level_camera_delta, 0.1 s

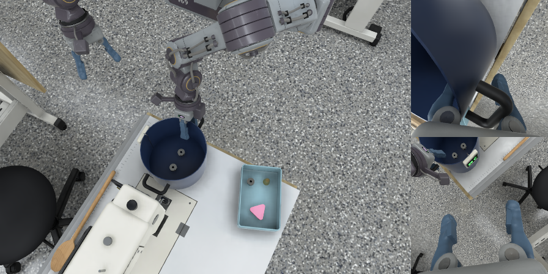R -251 647 422, 19 92 -35, -82 -5 -58, 72. L -51 848 345, 0 92 -38, 42 35 84, 39. Camera 918, -1 94 35, 100 1 0

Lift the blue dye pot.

R501500501 L501503501500500499464
